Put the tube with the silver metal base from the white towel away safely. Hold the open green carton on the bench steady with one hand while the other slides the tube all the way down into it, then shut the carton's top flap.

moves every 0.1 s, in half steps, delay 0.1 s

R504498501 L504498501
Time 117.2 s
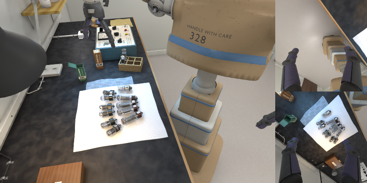C543 R460583420500600500584500445126t500426646i500574647e478508473 L586583301500600500416500555126t500575646i500426647e627512340

R504502501 L504504501
R502516501e509510492 L503518503e496518501
R502534501e513524492 L503536503e496534501
R504548501e511536493 L504550501e498546499
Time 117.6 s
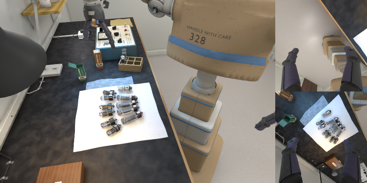C543 R460587420500600500584500445126t500426646i500574647e479511472 L586588301500600500416500555126t500575646i500426647e627516340

R504548501e506538496 L502550501e499544497
R503544503e504538495 L504544501e499542497
R503540503e506538496 L503542503e498542499
R504534501e509534492 L503534503e495538503
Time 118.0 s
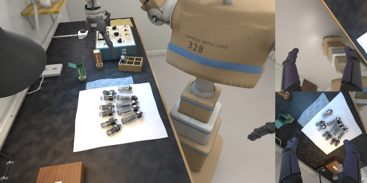C543 R460597420500600500584500445126t500426646i500574647e481519473 L586598301500600500416500555126t500575646i500426647e628524340

R502522501e513528492 L503522503e491530508
R502504501 Le493514508
L504498501
hold
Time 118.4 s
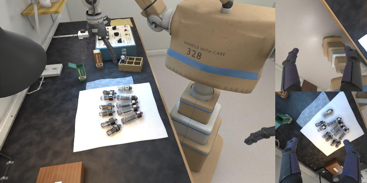C543 R460600420500600500584500445126t500426646i500574647e483522472 L586600301500600500416500555126t500575646i500426647e628527342

hold
hold
R501492509t500510500i500490500 L496504507503494505500t500489500i500511500
R498486520t500512500i500488500 L489508513506484508500t500488500i500512500
R494478538501502503500t500511500i500489500e504500520 L477518524512470514500t500489500i500511500
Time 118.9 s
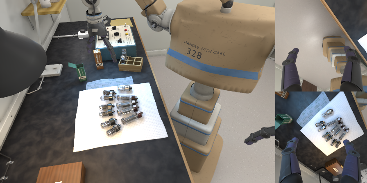C543 R460600421500600500584500445120t500431647i500568647e483522474 L585601302498600501415498552119t500568647i500432647e629528340

R491474554501504504500t500508499i500490499 L464530533519458521500t500493499i500510499
R489478572495506509500t500506500i500489500 L455540542527450528500t500494500i500511500
R487488586489506515500t500505500i500489500 L450546545534446530500t500494500i500511500
R486506590483508522500t500506500i500488500e525532617 L452546545539446529500t500494500i500512500
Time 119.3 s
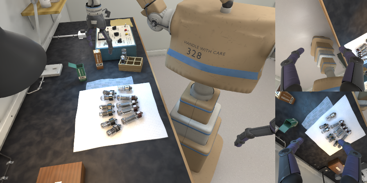C543 R457596433496600497582502443095t500442646i500554647e485524489 L576608309481597513405478522095t500558646i500446647e639538330

R484524589479510525500t500507500i500489500e535546627 L452550543543448529500t500493500i500512500
R485542579474510527500t500508500i500489500e540560622 L456550540544452527500t500493500i500512500
R484554570474512527500t500508500i500495500e536582617 L454552538546456525500t500492500i500505500
R478560562474516527500t500508500i500495500e533596601 L454556540551458525500t500492500i500505500
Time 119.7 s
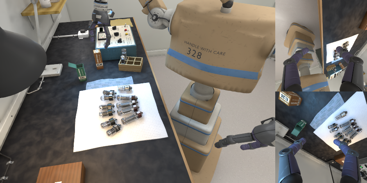C543 R453602450477595481577506437074t500451646i500541647e493538516 L565619318456585530411461478073t500549646i500460647e649557321

R472566554475518526500t500508500i500496500e534598583 L454562540554460522500t500492500i500504500
R469568545478520522500t500508500i500496500 L456562540555464518500t500492500
R463570536479524519500t500501500i500494499 L453566542556466516500t500499500i500506500
R453568529484530512500t500509498i500481496 L453568542556470514500t500491499i500518497
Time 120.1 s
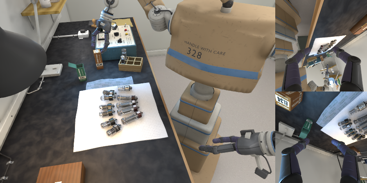C543 R446617460458585469567505426060t500461646i500537647e500557531 L554631327436563543427467440059t500539646i500463647e653579317

R446564523489534507500t500504499i500494499 L456568540555474511500t500496499i500505499
R436556515496538501500t500502500i500505501 L459564535550478508500t500498500i500495500
R430550507497540495500 L467558531545482504500
R433536499501538490500 L476540524530488503500
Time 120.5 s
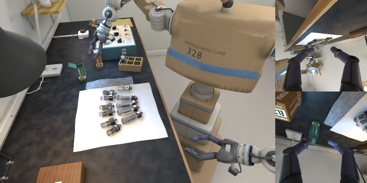C543 R433630464449582474547501412050t500464646i500531646e491563528 L545644335424541550441491419051t500536646i500468646e649597319

R442524496504534489500 L486526517518492502500
R459512495505524491500
R478506497504516495500 L501502503
R492500499
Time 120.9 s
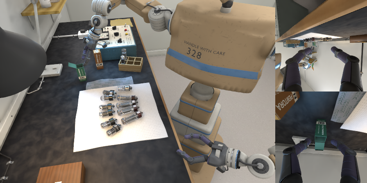C543 R422635463452586485529500404056t500464646i500536647e479565520 L541649337421534551445500416056t500537646i500464646e648602320

hold
hold
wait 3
R504494501 L504496501
L504494501
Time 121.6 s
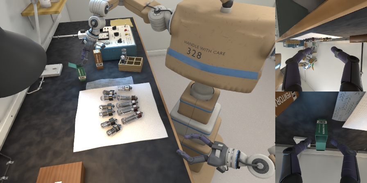C543 R421635463451586487526500404056t500464646i500536647e478565519 L542649337421534551445500416056t500537646i500464646e648602320

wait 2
L504498501
Ri500499500
R500504500t500504500i500494499
R494516498t500501500i500499500 L502498501
